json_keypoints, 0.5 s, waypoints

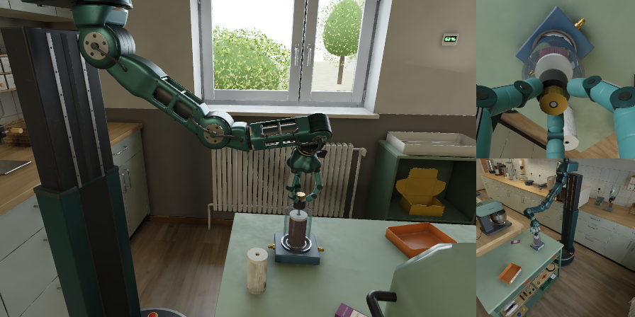R 560 211 216, 0 -1 -100, 51 -86 1, 30, tips 0 -24 152, 20 11 152, -20 11 152. Base. Camera 680 -601 640, -35 87 -35, 93 38 0
{"arm": {"points": [559.2, 211.4, 336.2, 547.0, 231.9, 216.0, 572.3, 189.1, 216.4], "thumb": [0.0, -23.9, 152.1], "index": [19.6, 11.3, 151.9], "middle": [-19.9, 11.5, 151.7]}, "base": [0.0, 0.0, 0.000]}

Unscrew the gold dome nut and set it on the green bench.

{"arm": {"points": [557.7, 210.7, 335.3, 574.4, 232.4, 215.3, 541.6, 188.9, 215.3], "thumb": [0.0, -26.4, 152.4], "index": [22.3, 12.8, 152.4], "middle": [-22.8, 13.2, 152.3]}, "base": [0.2, 0.0, 0.000]}
